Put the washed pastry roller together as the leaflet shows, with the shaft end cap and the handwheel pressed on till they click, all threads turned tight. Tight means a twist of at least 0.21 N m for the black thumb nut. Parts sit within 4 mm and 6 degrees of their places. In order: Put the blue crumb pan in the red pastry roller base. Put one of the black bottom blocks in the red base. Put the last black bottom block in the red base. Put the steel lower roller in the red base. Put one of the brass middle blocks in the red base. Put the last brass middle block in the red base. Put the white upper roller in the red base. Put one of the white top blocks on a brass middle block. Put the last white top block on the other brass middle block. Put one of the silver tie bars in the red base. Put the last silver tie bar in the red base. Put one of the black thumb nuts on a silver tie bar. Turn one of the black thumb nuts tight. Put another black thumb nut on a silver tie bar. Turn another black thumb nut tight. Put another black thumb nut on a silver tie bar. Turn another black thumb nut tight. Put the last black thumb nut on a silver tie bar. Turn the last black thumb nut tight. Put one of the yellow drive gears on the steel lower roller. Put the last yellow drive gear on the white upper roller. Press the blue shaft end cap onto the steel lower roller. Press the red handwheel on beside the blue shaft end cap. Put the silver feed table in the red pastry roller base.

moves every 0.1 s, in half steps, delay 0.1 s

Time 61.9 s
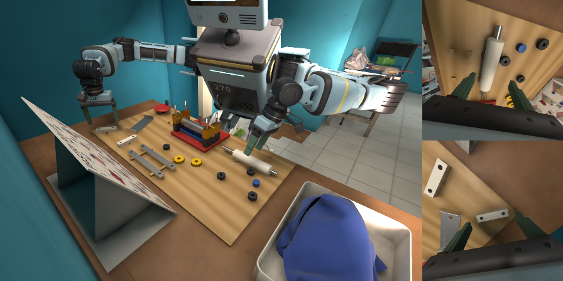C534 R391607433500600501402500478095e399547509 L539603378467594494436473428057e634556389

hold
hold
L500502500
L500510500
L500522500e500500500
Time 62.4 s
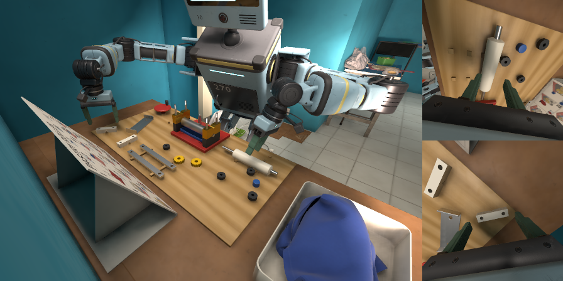C534 R391607433500600501402500478095e399547509 L539604378467594494436473428048e634556389

L501534498501500498500e496502498
L499538497
L498538499
L500530500
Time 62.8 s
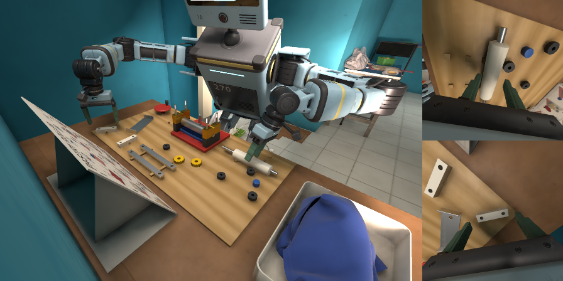C534 R391607433500600501402500478095e399547509 L539611378468595495435474428048e633557388

L500516500
L500506500
hold
hold
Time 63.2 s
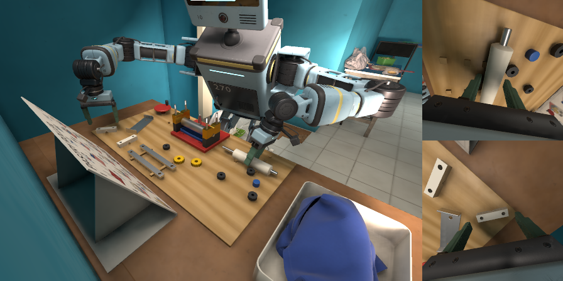C534 R391607433500600501402500478095e399547509 L539614378468595494436474428048e633559388

hold
L500500500500500500472
hold
hold
hold
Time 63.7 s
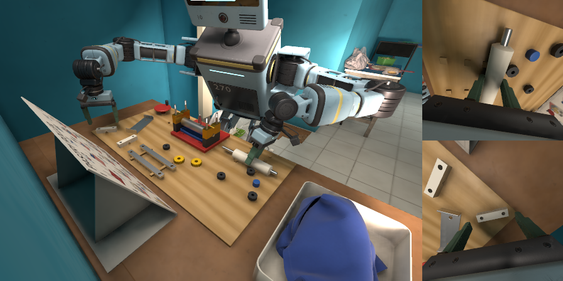C534 R391607433500600501402500478095e399547509 L539614378468595494436474428035e633559388

L500496500
L500488500
L500470500
L500448500
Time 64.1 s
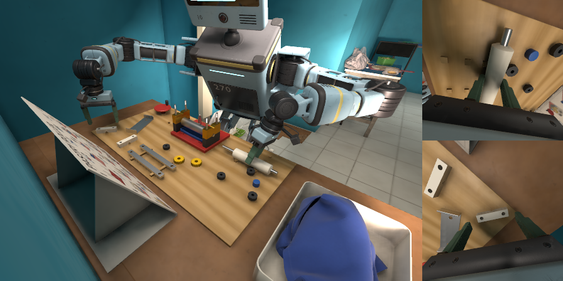C534 R391607433500600501402500478095e399547509 L539611378468595495436474428035e633558388

L500422500
L500402500
L497396503e489462495
Re498498499 L489398506e482458492
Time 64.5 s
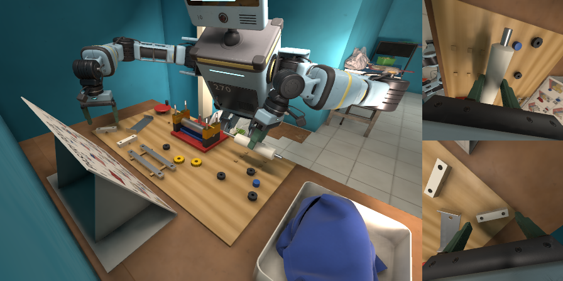C534 R391607433500600501402500478095e399547509 L539592378468595495436474428035e632552388

L475410517e469460486
L460434533
L442456547
L425474561
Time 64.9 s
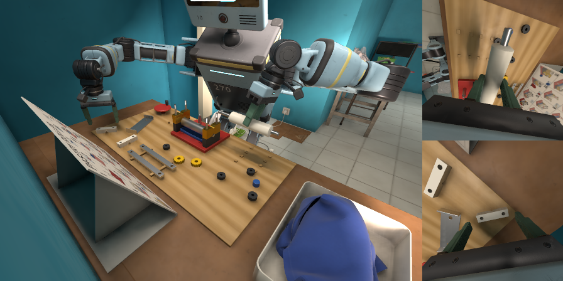C534 R391607433499600501402500478095e399547509 L530577385468595494436474428035e622544384

L417488571e407468473
L412492573e400464478
L412492573e395466485
L412492573e392468492
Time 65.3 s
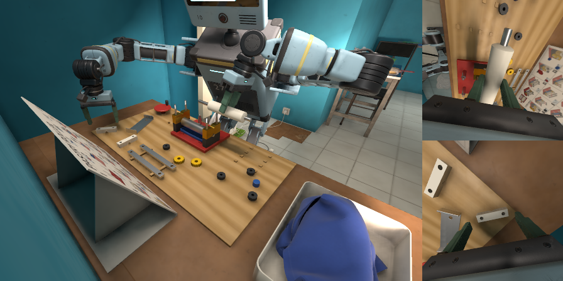C534 R391607433499600501402500478095e399547509 L513575399469595494436474428035e606538380

L414494572e391472500
L418500569e396476507
L429516558e410486511
L447534542
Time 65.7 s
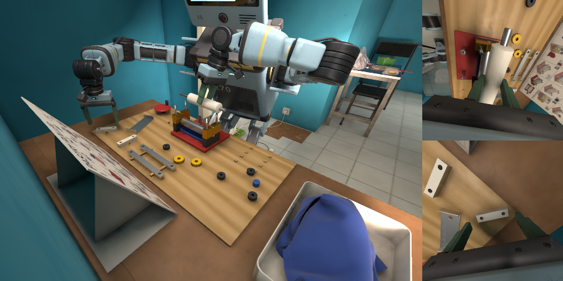C534 R391607433500600501402500478095e399547509 L493576416469595494436474428035e577532380

L467548527
L485554515
L496548505
L500530500
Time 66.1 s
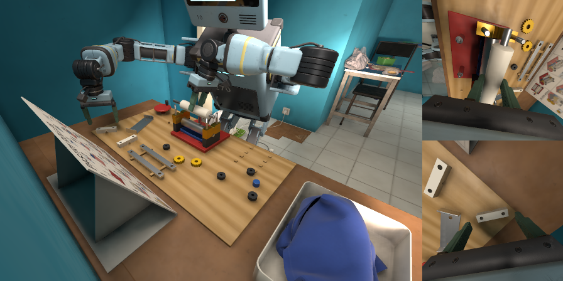C534 R391607433500600501402500478095e399547509 L488587420468595494436474428035e570536380

L500514500
L502504501
hold
hold
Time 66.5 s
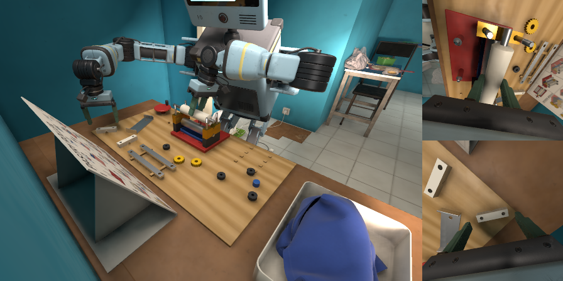C534 R391607433500600501402500478095e399547509 L488589420468595494436474428035e570538380

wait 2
L500502500
L500508500
L500512500
L500514500
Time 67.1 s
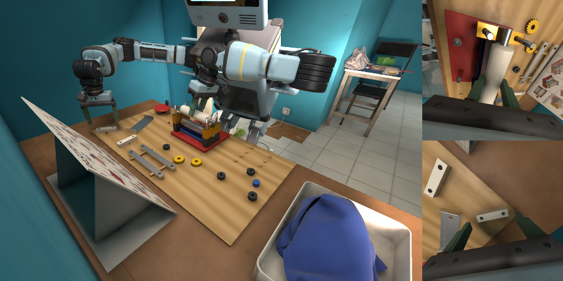C534 R391607433500600501402500478095e399547509 L488591419468595494436474428035e570539380

L500514500
L500512500497500501500
L500508500
L500506500500500500500
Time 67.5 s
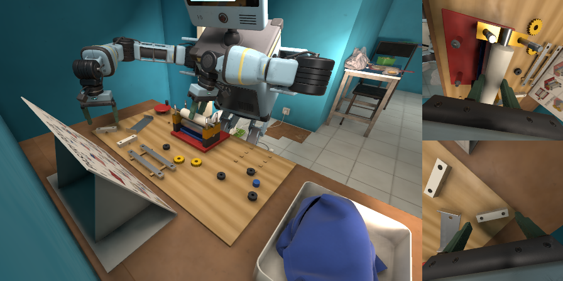C534 R391607433500600501402500478095e399547509 L488594419468594493436473428035e569540379

hold
hold
hold
L500500500500500500513
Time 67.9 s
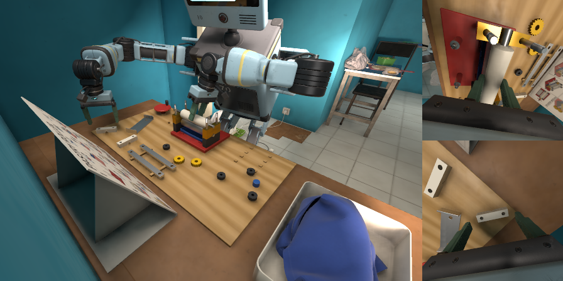C534 R391607433500600501402500478095e399547509 L488595419468594493436473428035e569541379

hold
hold
hold
R500502500
R502508501 L502492501
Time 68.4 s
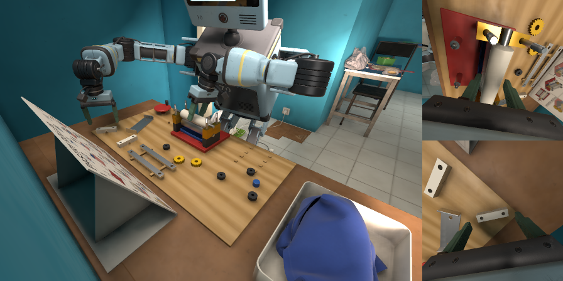C534 R391607433500600501402500478095e399547509 L488595419468594494436473428048e570541379

R502516501 L500484500
R501528503 L500470500
R499536502 L500462500e501474507
R499536502 L500468500
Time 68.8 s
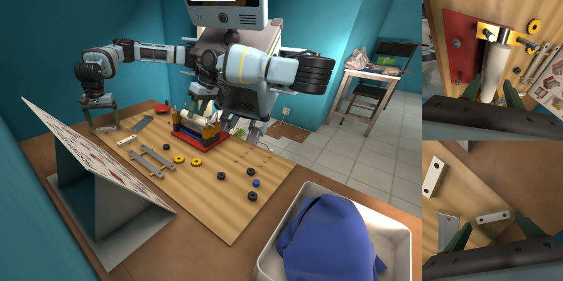C534 R391612433499600501402500478095e399550509 L488590419468594494436473428048e570537380

R500528500 L500478500
R500518500 L500490500
R500510500
R500504500 L500500500
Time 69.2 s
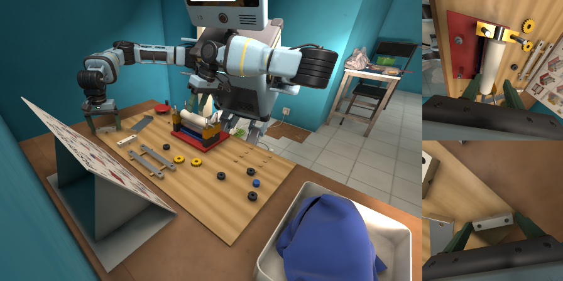C534 R391617434500600501402500478095e399551509 L488586419468594494436473428048e570536380

hold
hold
R500500500500500500478
hold
hold
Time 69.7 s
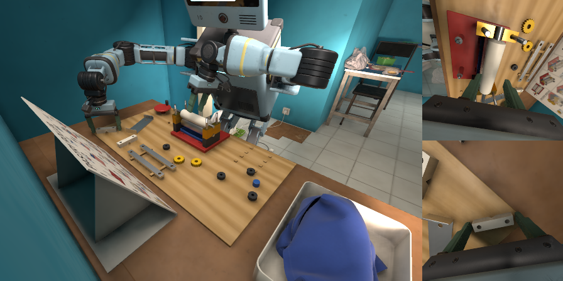C534 R391617434499600501402500478082e399552509 L488586419468594494436473428048e570536380

hold
R500496500 L500494500500498500500
R503488499 L503486499501494498500
R511476500500496500500 L511478494503484497500
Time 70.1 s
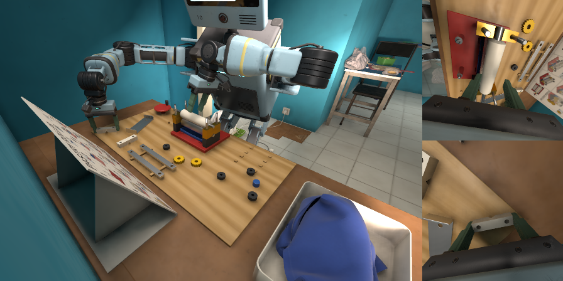C534 R391617434500600501402500478079e399551509 L488585419468594493436473428048e570535380

R524466500500494500500 L528472486504474495500
R546454500500492500500e500474504 L548470475507466494500
R569446502500486500500e504468506 L571474463508458492500
R586444503501482498500 L589482456510452491500
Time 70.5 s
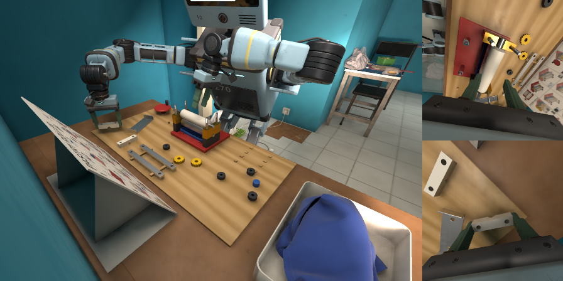C534 R399608433499600500404499473079e399546510 L496579415473596491453479414048e579531380

R597446503501480498500 L598490451510450491500
R601448503501478498500 L601496448510450491500e601504503
R604448502500478500500 L604496447508450491500e603504510
R605448504500480500500 L606496448509450489500e603510514
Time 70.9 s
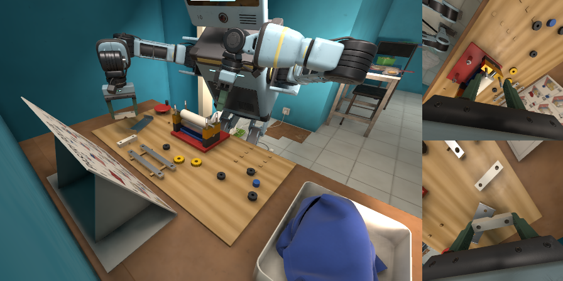C534 R420596434499600500409499458079e401541507 L518577404482598490488488401048e602532381

R603448503501480498500 L603496449511450490500
R603448503503478499500 L603496449510450491500
R604448502501478498500e528456456 L603496449508452491500
R604448502501478498500 L600496450508452491500
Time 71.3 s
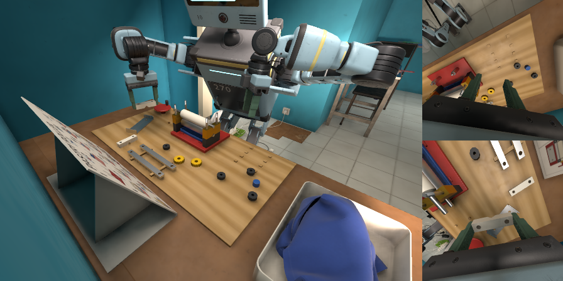C534 R443585434499600500417499444079e405532499 L541576393491599493525495403048e623537386

R601450503501478498500 L597498453508454491500
R595462502500480500500 L583504460508460491500
R582478501500480500500 L564508469507468494500e543518525
R561498500501482498500 L542510479504478495500e527508518
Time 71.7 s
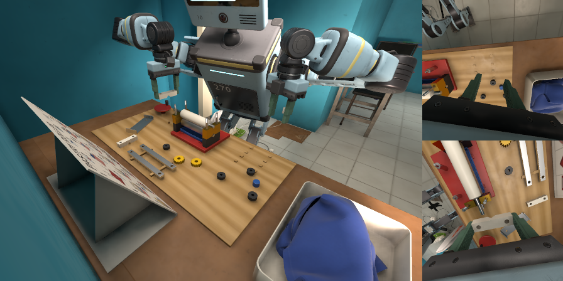C534 R462576435499600500426499433079e411526491 L559575384498600498552499415048e634542391

R539516502501488498500 L523508488
R521524502500492500500 L507506494499496497500
R508522501 L501504498
R503514499
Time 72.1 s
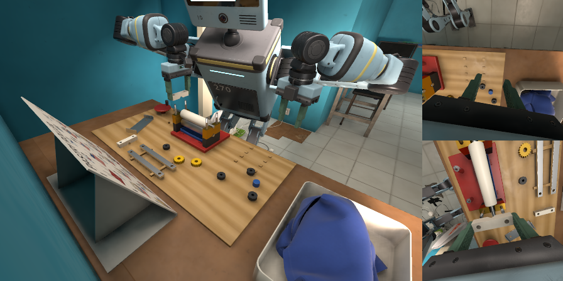C534 R472578435499600500434500425079e415526484 L565577381500600499562499421048e638543394

hold
hold
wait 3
R498502499
R498506499
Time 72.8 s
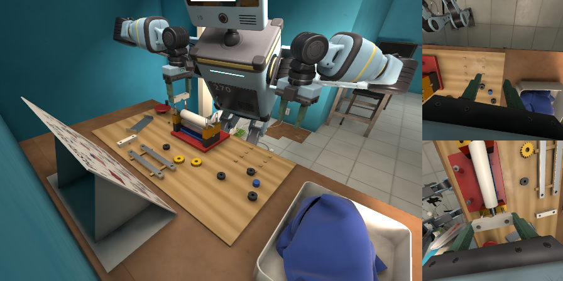C534 R472580435499600500434500425079e414527484 L565577381500600499561499421048e638543394

R500508500498500499500
R500510500
R500510500
R501512498
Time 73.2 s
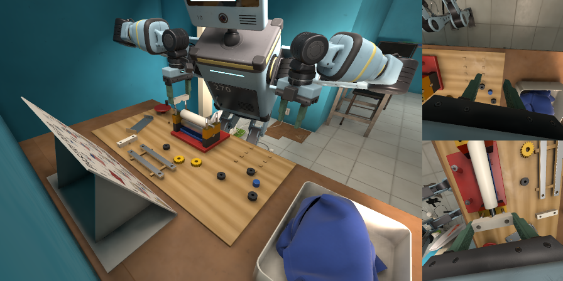C534 R472582435500600499434499425079e414528484 L565577381500600499561499421048e638543394

R501512498e501500498
R500510500e500498500
R499510502
R500512500
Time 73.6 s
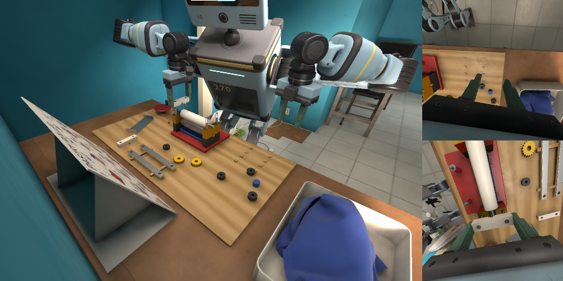C534 R472584435500600499434499425079e414528484 L565577381500600499561499421048e638543394

R500510500
R500510500
R500510500
R500510500
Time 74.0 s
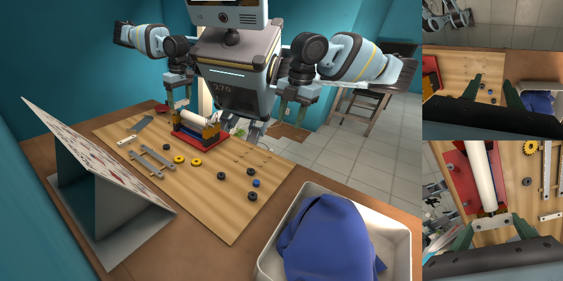C534 R472587434500600499434499425079e414529484 L565577381501600499561499421048e638543394

R500510500
R500512500
R500512500
R500510500
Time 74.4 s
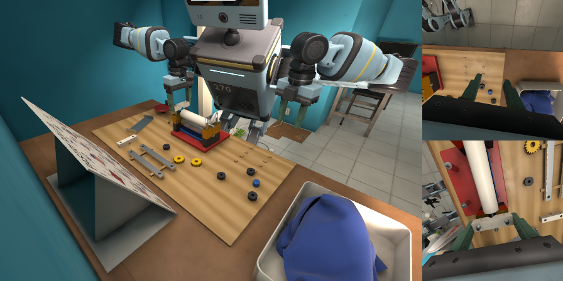C534 R472589434500600499434499425079e413531483 L565577381500600499561499421048e638543394

R500510500
R500510500
R500510500
R500510500
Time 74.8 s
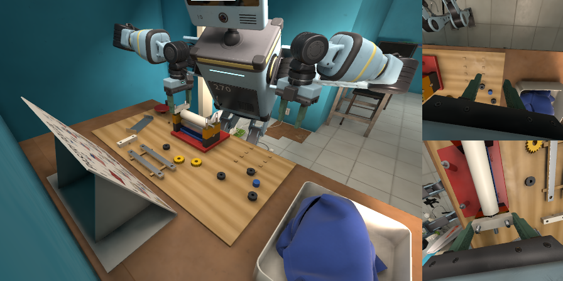C534 R472591434500600499434499425079e413532483 L565577381500600499561499421048e638543394

R500510500
R500510500
hold
R500502500
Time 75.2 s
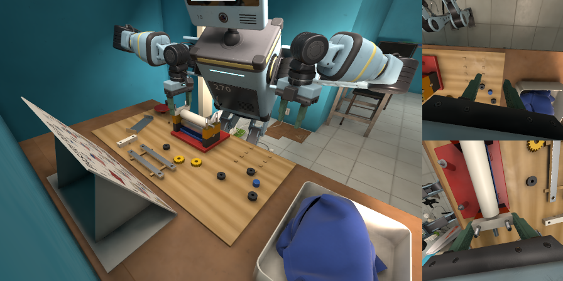C534 R472593434500600499434499425079e413533483 L565577381500600499561499421048e638543394

R500502500
hold
hold
R500502500500500500515
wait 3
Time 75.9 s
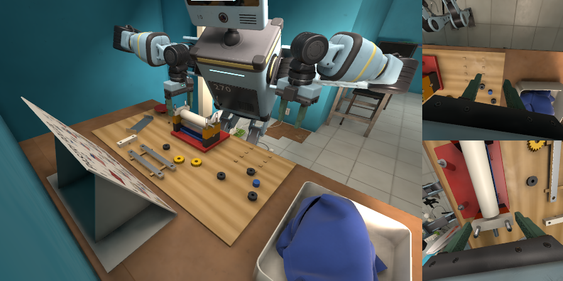C534 R472594434500600500434499425094e413533483 L565577381501600499561499421048e638543394

R500496500
R500488500
R500472500
R500452500499498497500e501476513
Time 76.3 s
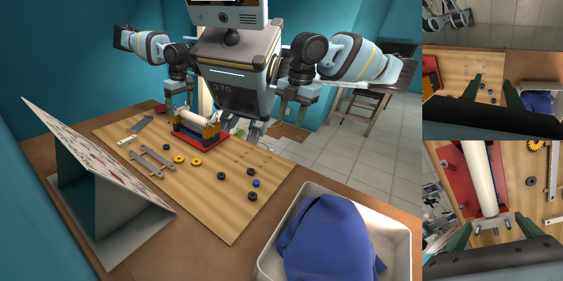C534 R472591435500600499434499425094e413532483 L565577381501600499561499421048e638543394

R497438497496498494500e498476521
R490432493492498492500e492480529
R475448487491498490500e486492533
R458474477490498487500
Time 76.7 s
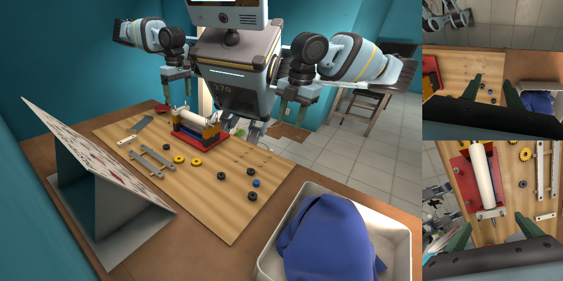C534 R471578434504600495435499424094e412528487 L565577381500600499561499421048e638543394

R438506471490498487500
R423534466490498487500
R415550461489498486500
R413556460489498486500
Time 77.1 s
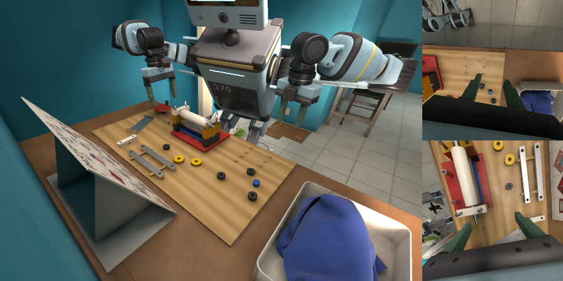C534 R454583426516598487436500423094e404538497 L565577381500600499561499421048e638543394

R412556462489498486500e479546532
R412554462488498488500
R414554463488498488500
R418554462490498489500
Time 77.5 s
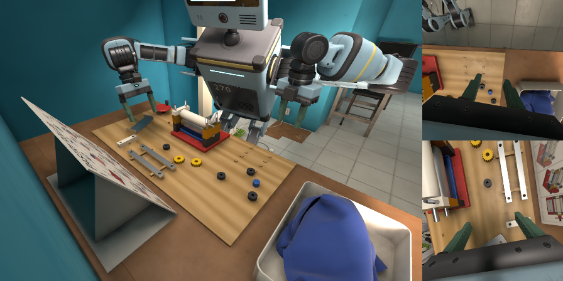C534 R434595418526594480438500422094e401548503 L565577381500600499561499421048e638543394

R427550466491498490500
R445544476492498492500
R465534485493500495500
R482520492
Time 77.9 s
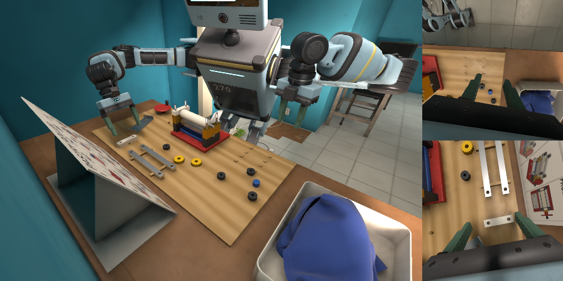C534 R422605412533591475439500421094e400556503 L565577381500600499561499421048e638543394

R493510495
R499504497
R500502500500500500500
R500500500
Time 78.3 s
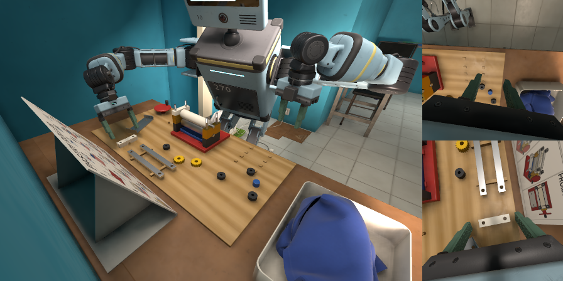C534 R421607412533591475439500421094e400557502 L565577381500600499561499421048e638543394

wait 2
R500506500
R500516500
R500528500
R500534500
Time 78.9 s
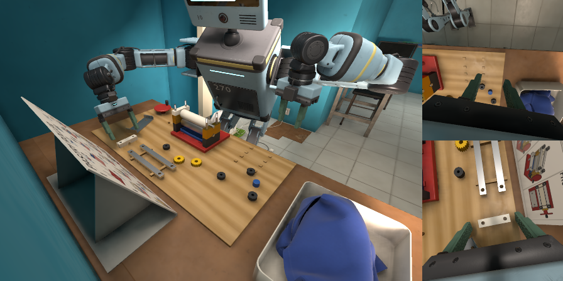C534 R421609412533591474439500421094e400558502 L565577381500600499561499421048e638543394

R500534500
R500526500
R499518502
R500510500e500496500
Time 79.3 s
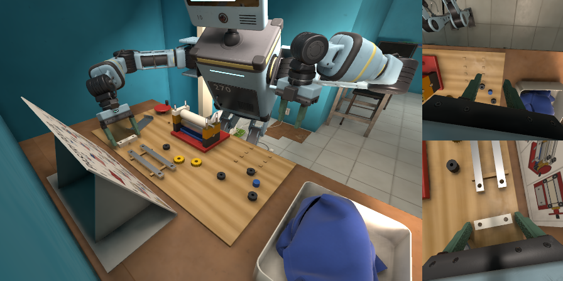C534 R421615412533591475439500421094e400561502 L565577381500600499561499421048e638543394

hold
R500500500
hold
hold
R500500500500500500479
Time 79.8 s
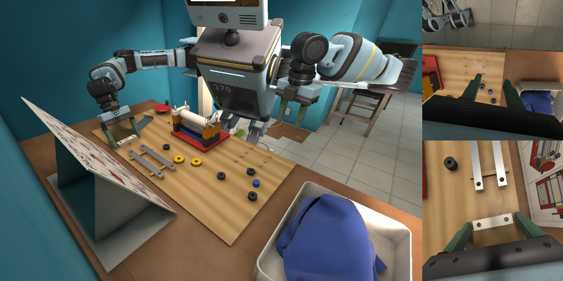C534 R421616412533591474439500421094e400560502 L565577381500600499561499421048e638543394

hold
hold
hold
R500498500
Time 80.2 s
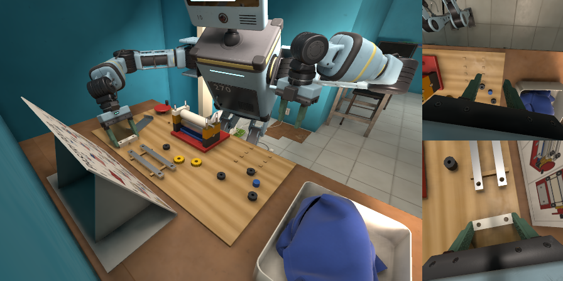C534 R421616412533591474439500421079e400560502 L565577381500600499561499421048e638543394

R500492500
R500482500
R504464500
R513448499500502500500
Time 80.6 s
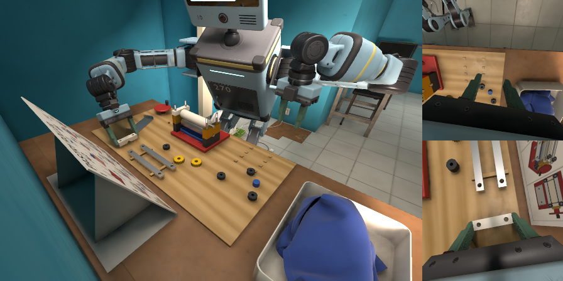C534 R421612412533591474439500421079e400558502 L565577381501600499561499421048e638543394

R534438497
R554438495
R577446494500502500500
R594456495
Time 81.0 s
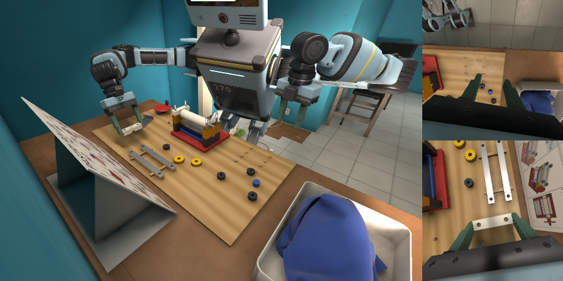C534 R432599411532591474438500422079e401553501 L565577381501600499561499421048e638543394

R605462495500502500500e514468469
R607464494
R608464492500502500500
R610466493
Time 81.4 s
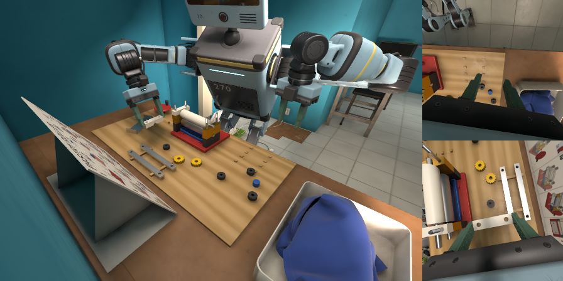C534 R453592409531591473437499423079e403548495 L565577381501600499561499421048e638543394

R610464493500502500500
R607466494e536462448
R607464494498502499500e543458447
R607466494e548464445
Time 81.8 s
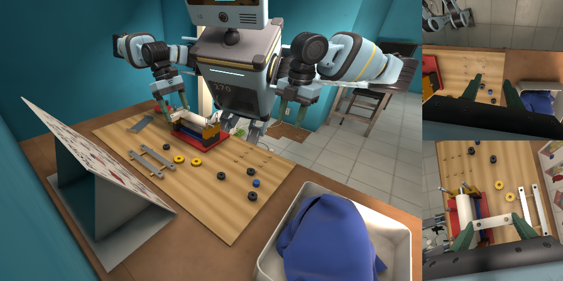C534 R480583407531591472435499424079e413538480 L565577381501600499561499421048e638543394

R603470495501502498500e553468444
R595474493e552468451
R576484496500502500500
R554494497
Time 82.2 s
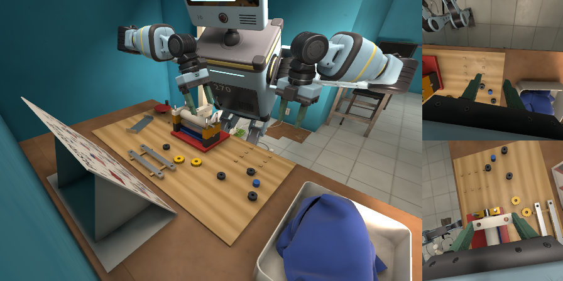C534 R499578406531591472434499425079e421533471 L565577381501600499561499421048e638543394

R529504498
R513506499
hold
hold
